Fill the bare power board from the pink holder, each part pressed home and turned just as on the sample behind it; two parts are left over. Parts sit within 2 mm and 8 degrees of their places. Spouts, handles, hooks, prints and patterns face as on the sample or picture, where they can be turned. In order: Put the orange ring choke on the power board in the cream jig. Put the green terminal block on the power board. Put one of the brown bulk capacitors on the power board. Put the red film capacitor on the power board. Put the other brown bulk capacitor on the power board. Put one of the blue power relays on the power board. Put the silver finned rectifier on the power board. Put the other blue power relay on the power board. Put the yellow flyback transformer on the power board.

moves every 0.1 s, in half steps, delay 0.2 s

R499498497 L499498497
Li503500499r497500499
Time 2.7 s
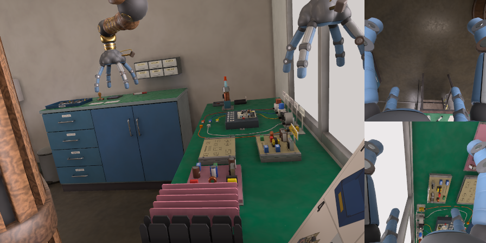C515 R594526441500600500439500579195t500390679i609500679m500609679r391500679e563463341 L409534597500600500561500421195t500610679i610500679m500390679r390500679e459457506

Li513500495r487500495
Li523500489r477500489
Li529500483r471500483
Li523500484r477500484
Li514500489r486500489
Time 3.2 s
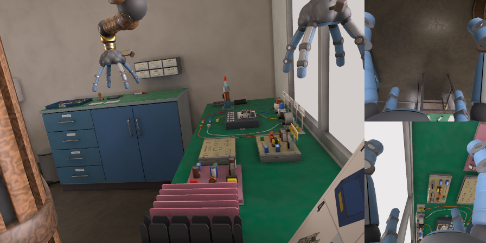C515 R594526441500600500439500579195t500390679i609500679m500609679r391500679e563463341 L409534597500600500561500421195t500610679i626500672m500390679r374500672e458457506

Li507500494r493500494
hold
hold
B499501498
B496505491
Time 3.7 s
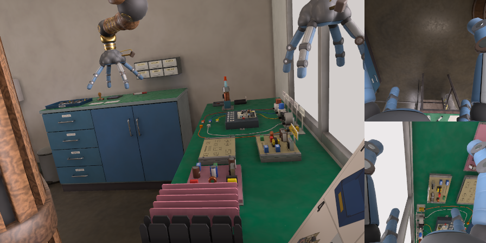C515 R594526441500600500439500579195t500390679i609500679m500609679r391500679e563463341 L409534597500600500561500421195t500610679i645500658m500390679r355500658e458457506

B491510483
B487515474
B483520467
B479525459
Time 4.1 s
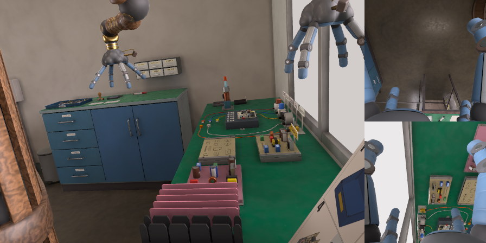C515 R594526437500600500441500581195t500390679i609500679m500609679r391500679e559463338 L413534598500600500559500419195t500610679i646500658m500390679r354500658e459457505

B476529452
B473533445
B471537439
B469540434
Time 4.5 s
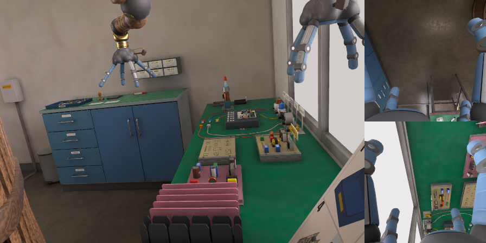C515 R586526418500600500452500588195t500390679i609500679m500609679r391500679e540463324 L427534601500600500548500412195t500610679i646500658m500390679r354500658e462457503

B467543429
B465545426
B464546423
B463548421
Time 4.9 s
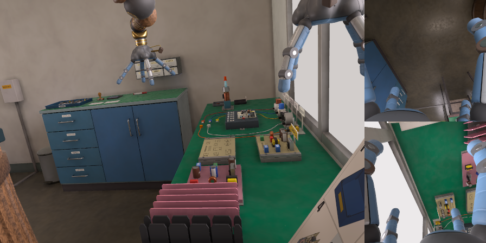C515 R570526390500600500470500596195t500390679i609500679m500609679r391500679e506463308 L452534601500600500530500404195t500610679i646500658m500390679r354500658e466457499

B462549420
B462549420
B463548421
B464547423
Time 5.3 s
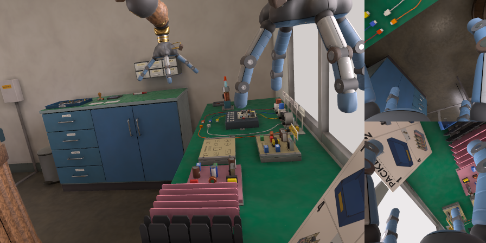C515 R544526362500600500494500600195t500390679i609500679m500609679r391500679e462463297 L480534596500600500506500400195t500610679i646500658m500390679r354500658e469457493

B465545426
B467542429
B469540434
B471537439
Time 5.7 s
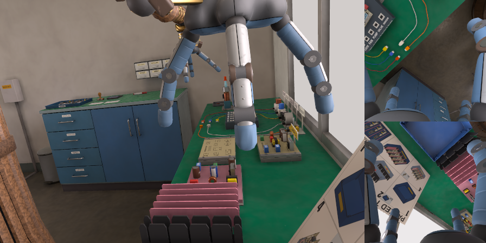C515 R512526341500600500518500598195t500390679i609500679m500609679r391500679e417463298 L506534584500600500482500402195t500610679i646500658m500390679r354500658e471457486

B473533445
B477529451
B480524458
B483520466
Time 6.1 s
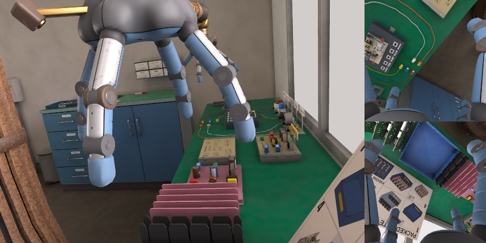C515 R484526331500600500537500593195t500390679i609500679m500609679r391500679e382463306 L525534570500600500463500407195t500610679i646500658m500390679r354500658e471457480

B487515474
B491510482
B495505491
hold
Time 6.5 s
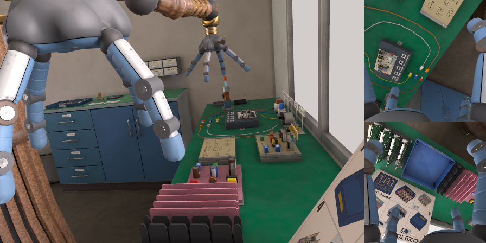C515 R467526327500600500547500588195t500390679i609500679m500609679r391500679e364463314 L534534560500600500453500412195t500610679i646500658m500390679r354500658e471457477

hold
hold
hold
hold
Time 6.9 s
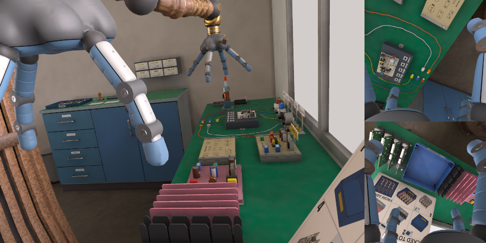C515 R465526326500600500548500588195t500390679i609500679m500609679r391500679e361463315 L535534558500600500452500412195t500610679i646500658m500390679r354500658e470457477

L496498499t500497500m500503500
L495498494500504500500t500491500m500509500
L493498481500510500500t500488500m500512500
L489498467500514500500t500490500m500511500
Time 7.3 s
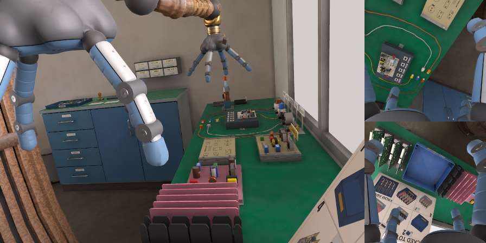C515 R465526326500600500548500588195t500390679i609500679m500609679r391500679e361463315 L535534558500600500452500412195t500609679i646500658m500391679r354500658e470457477

L485496449500522500500t500493500m500511500
L482496431500532500500t500495500m500511500
L478498417500540500500t500495500m500511500e457524442
L475498408500544500500t500494500m500511500e450524438
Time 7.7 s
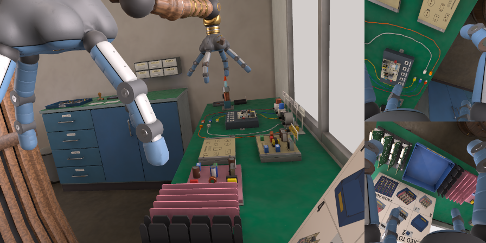C515 R465526326500600500548500588195t500390679i609500679m500609679r391500679e361463315 L533534551500600500442500419171t500596679i646500658m500405679r354500658e467460471

L475500402500546500500t500493500m500511500e445526441
L475502402499546502500t500492500m500512500
L475508402497546501500t500492500m500512500
L476514402497548501500t500492500m500512500
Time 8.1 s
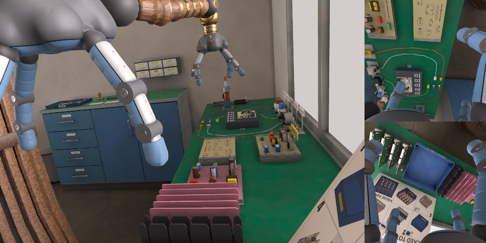C515 R465526326500600500548500588195t500390679i609500679m500609679r391500679e361463315 L529534531501600501418501443150t500589679i646500658m500418679r354500658e454467457

L476524402499548502500t500492500m500512500e438526466
L475530402499546502500t500492500m500512500
L475536402497546501500t500492500m500512500
L476538402497548501500t500492500m500512500
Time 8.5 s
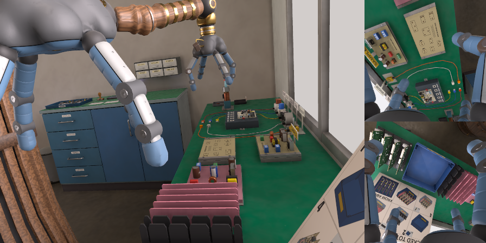C515 R465526326500600500548500588195t500390679i609500679m500609679r391500679e361463315 L524538509500600501403501476126t500579679i646500658m500432679r354500658e439474448

L476538402497548501500t500489500m500512500e442522486
L476538404497546501500t500488500m500513500e445518487
L476538404498546499500t500488500m500513500e449518494
L476538402498546499500t500487500m500513500e453516498
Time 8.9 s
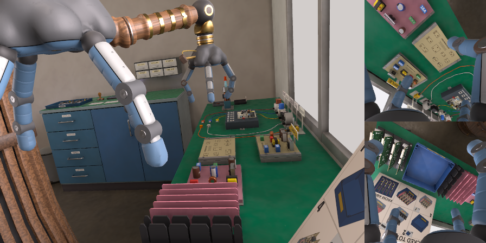C515 R465526326500600500548500588195t500390679i609500679m500609679r391500679e361463315 L518546487500600501401500514102t500568679i646500658m500447679r354500658e423481444

L476536404497546501500t500487500m500513500e460514500
L475536406497546501500t500487500m500513500e466512502
L477538413498544499500t500487500m500513500e472510502
L481538421498538499500t500487499m500513499
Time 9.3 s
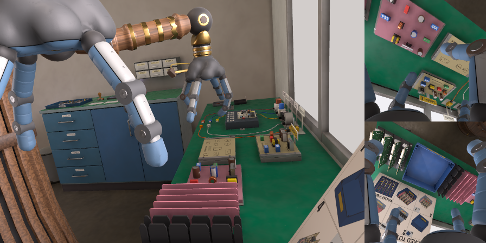C515 R465526326500600500548500588195t500390679i609500679m500609679r391500679e361463315 L513555464500600500412500548070t500552679i646500658m500462679r354500658e411485443

L484538438499530502500t500487499m500512499
L489536455500522500500t500487500m500506500
L492534472498514499500t500489500m500505500
L495530488498508499500t500488500
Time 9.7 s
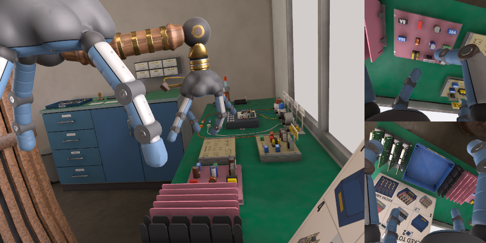C515 R465526326500600500548500588195t500390679i609500679m500609679r391500679e361463315 L509563447500600501430499572039t500535679i646500658m500476679r354500658e405488444

L496524499t500498498m500507497
L497518501t500491495i495500504m500516491r505500504
L499510502498500499500t500497500i501500500m500499500r499500500
Lt500494498i498500501m500506497r502500501
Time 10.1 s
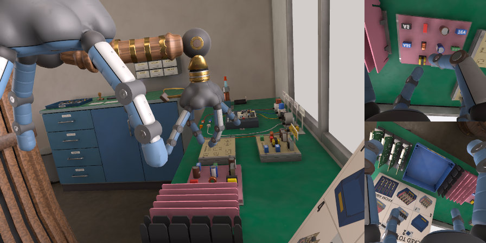C515 R465526326500600500548500588195t500390679i609500679m500609679r391500679e361463315 L508570442500600501436499577021t500522678i646500658m500482679r354500658e404489446

L499500504t500489495i494500505m500513492r506500505
Lt500502502i502500499m500494503r498500499
Lt500501501i502500499m500498501r498500499
Lt500497499i497500503m500503498r503500503
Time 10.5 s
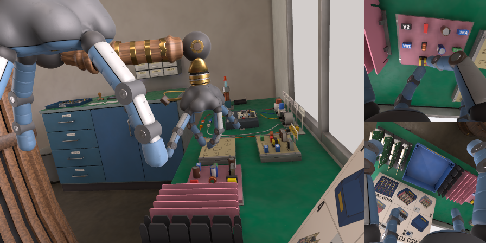C515 R465526326500600500548500588195t500390679i609500679m500609679r391500679e361463315 L508572442500600500436500577004t500515675i643500660m500491674r357500660e404489446

Lt500502502i501500499m500493503r499500499
Li502500498r498500498
L497498503m500489506
Li504500496r496500496
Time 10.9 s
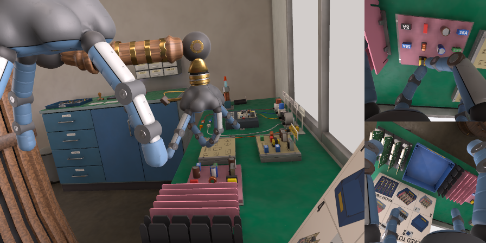C515 R465526326500600500548500588195t500390679i609500679m500609679r391500679e361463315 L508572442500600500436500577002t500513675i642500661m500492673r358500661e404489447

hold
Lr496500496
Li504500496
Li503500497
L499502502500508500500
L499508502500522500500e511498504
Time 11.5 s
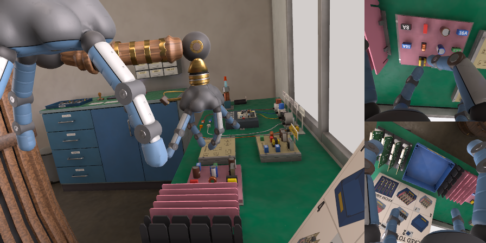C515 R465526326500600500548500588195t500390679i609500679m500609679r391500679e361463315 L508572442500600500436500577018t500519679i643500660m500481679r357500660e404489447

L502526501500542500500i503500497e515504513
L503550499500562500500e521510528
L503566499498574499500e525512535
L504574499498578499500i503500497e528508532
